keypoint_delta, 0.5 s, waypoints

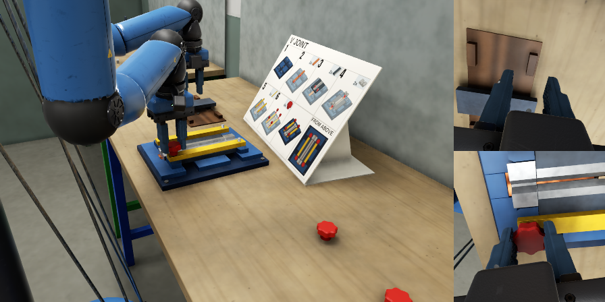R -123 377 768, 0 100 0, 85 0 52, 33. L -103 342 1074, 0 100 0, -90 0 -44, 37. Base. Camera 1303, 0 45 89, 100 -1 0

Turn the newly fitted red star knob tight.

R500500500529501540472501461 L500500500 B500500500
